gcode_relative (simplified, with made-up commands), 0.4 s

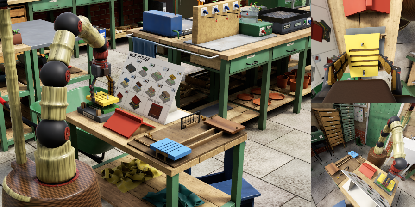R 515 366 90, -1 0 -100, -100 -2 1, 99. Base. Camera -760 -1545 952, 60 71 -37, 76 -65 -1

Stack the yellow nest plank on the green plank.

G91 G1 X0.4 Y0.0 Z-19.1 A0.0 B0.0 C0.0 S89.6
